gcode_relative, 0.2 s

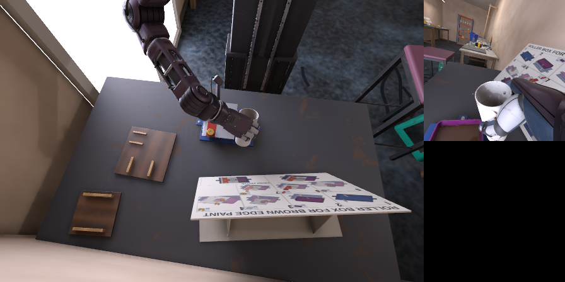R 243 -35 115, -32 34 -88, 47 87 16, 47, tips 13 10 105, 18 68 105, 3 70 106, -11 69 102, -23 65 92. Base. Camera 574 -94 694, -41 -7 -91, -13 99 -1

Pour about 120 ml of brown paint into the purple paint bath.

G91 G1 X3.5 Y0.1 Z1.9 A0.3 B7.4 C0.0 S31.7
